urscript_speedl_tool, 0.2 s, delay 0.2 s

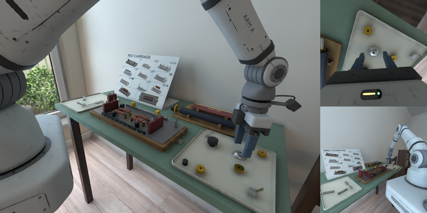R 258 267 368, 0 100 0, -12 0 -99, 55. Base. Camera 307, 1 37 93, 100 -4 0

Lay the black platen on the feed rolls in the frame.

speedl(in_tool([0.000, -0.005, 0.038, 0.00, 0.00, 0.00]), a=5)
rq_move(126)
set_base([0.000, 0.000, 0.00])
